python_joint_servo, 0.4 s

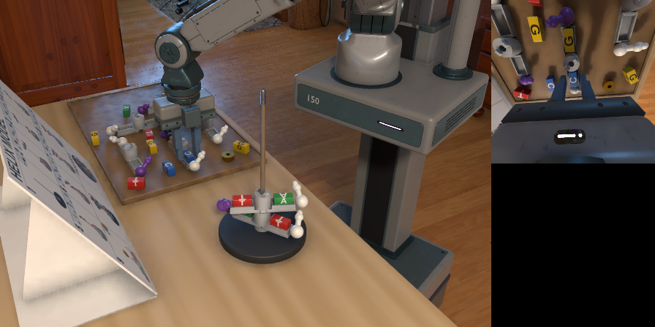R joints -29 59 -64 113 67 57 41, 504 -138 38, -1 -1 -100, -94 35 0, 26. Torso joints 490. Camera 1116 574 598, -63 -57 -54, -67 75 -1
arm.servo_j([-0.513, 1.036, -1.123, 1.977, 1.170, 0.992, 0.714])
arm.gripper.move(0.026)
torso.move(0.490)

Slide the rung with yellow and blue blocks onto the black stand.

arm.servo_j([-0.692, 1.135, -1.267, 1.956, 1.017, 0.969, 0.913])
arm.gripper.move(0.033)
